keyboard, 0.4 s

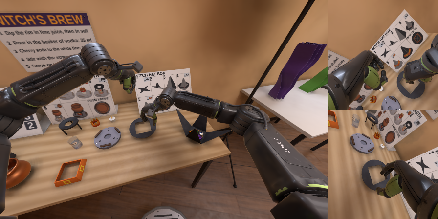R -82 457 416, -1 100 -2, -85 0 52, 44, tips 15 17 124, 24 76 125, 6 76 126, -10 40 66, -22 39 59. L -149 275 445, 2 99 15, -12 15 -98, 0, tips 17 -37 106, 19 -57 108, 6 -43 75, -9 -41 66, -21 -39 60. Base. Head -3 41. Camera 577, 0 66 75, 100 0 0

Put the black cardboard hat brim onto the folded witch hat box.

R> d1 f22 w3 x1 L> a1
